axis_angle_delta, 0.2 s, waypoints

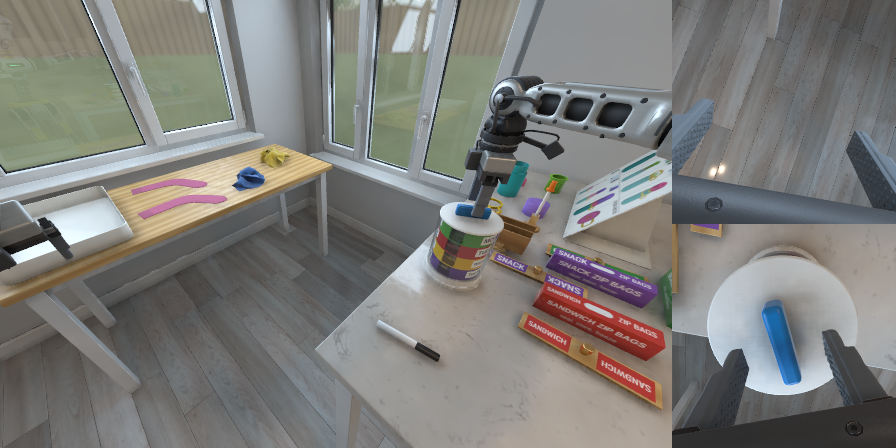R 482 -458 1090, 0 0 -100, -81 58 0, 60. L 528 365 1085, 38 29 -88, 61 -79 0, 106. Base. Head -17 36. Camera 124 -26 1368, 78 -24 -58, -30 -95 0

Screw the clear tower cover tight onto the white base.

right position: -1.6 0.9 4.0; rotation: -0.50 0.72 0.49 0.1
left position: 0.0 0.0 0.0
base: 0.0 0.0 0.0
head: 0.1 0.0
